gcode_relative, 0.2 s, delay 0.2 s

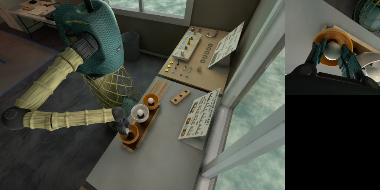R 466 -480 209, 1 0 -100, -12 99 -1, 45. Base. Camera 828 -752 1144, -33 51 -80, 90 43 -10

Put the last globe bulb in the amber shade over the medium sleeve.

G91 G1 X4.0 Y2.1 Z-1.2 A0.0 B0.0 C0.0 S38.9
